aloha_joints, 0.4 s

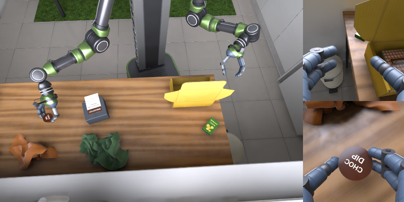R joints 68 22 75 53 -83 49, 426 -755 63, 47 -45 -76, -69 -72 0, 44, tips 0 -29 146, 12 31 147, -12 32 146. L joints 33 -3 113 74 -109 33, 522 258 167, 79 -40 -47, -46 -89 0, 52, tips 0 35 145, 12 -34 147, -12 -34 147. Torso joints 586. Base. Camera 909 -330 1040, -38 13 -92, 31 95 1
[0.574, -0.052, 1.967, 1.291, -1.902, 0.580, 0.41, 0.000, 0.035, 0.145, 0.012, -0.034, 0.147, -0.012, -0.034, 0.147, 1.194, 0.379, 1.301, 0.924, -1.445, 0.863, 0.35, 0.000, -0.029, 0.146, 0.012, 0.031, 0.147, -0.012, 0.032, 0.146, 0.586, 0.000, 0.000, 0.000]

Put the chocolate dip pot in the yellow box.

[0.573, -0.052, 1.967, 1.291, -1.902, 0.580, 0.41, 0.000, 0.035, 0.145, 0.012, -0.034, 0.147, -0.012, -0.034, 0.147, 1.099, 0.130, 1.781, 0.903, -1.571, 1.060, 0.23, 0.000, -0.024, 0.144, 0.012, 0.025, 0.146, -0.012, 0.028, 0.146, 0.586, 0.000, 0.000, 0.000]
